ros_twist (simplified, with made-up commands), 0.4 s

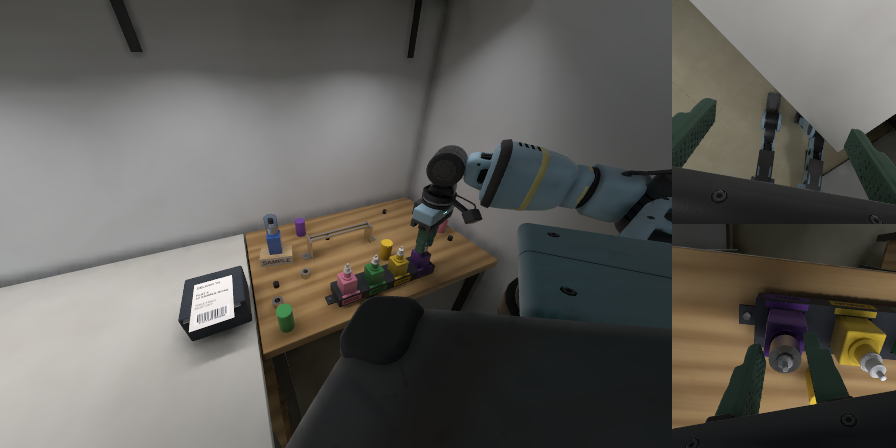R 233 -570 90, 0 0 -100, 26 97 0, 34. L 442 134 272, 0 0 -100, 0 -100 0, 110. Head -57 34. Camera 184 -74 459, 45 -69 -57, -84 -54 0

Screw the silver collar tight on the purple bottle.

right_twist: {linear: {x: 0.000, y: 0.000, z: 0.000}, angular: {x: 0.00, y: 0.00, z: 0.02}}
right_gripper: {position: 0.003}
left_twist: {linear: {x: 0.000, y: 0.000, z: 0.000}, angular: {x: 0.00, y: 0.00, z: 0.00}}
left_gripper: {position: 0.110}
head: {pan: 0.00, tilt: 0.00}
